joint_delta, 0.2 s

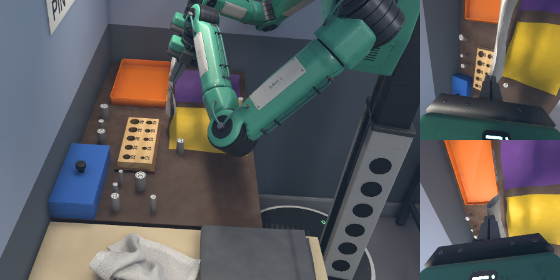R joints 37 26 -47 111 33 -99 132, 575 -110 217, 35 7 -93, -92 -18 -36, 2. L joints 39 17 -55 111 24 -110 -21, 542 63 216, 36 6 -93, -91 -17 -37, 2. Torso joints 796. Base. Camera 272 1252 899, 9 -80 -60, -98 -18 8

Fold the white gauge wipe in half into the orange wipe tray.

R500499499499499500500502 L500500501499501501499502
